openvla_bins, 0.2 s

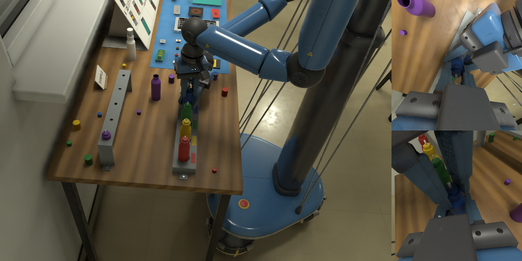R -28 -94 1201, -37 91 -19, -92 -33 20, 35. L -22 -130 1165, -9 67 74, 97 -13 23, 24. Base. Camera 891, 8 -67 -74

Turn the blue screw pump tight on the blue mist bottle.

128 128 128 128 128 128 68 128 128 129 121 182 189 1 128 128 128
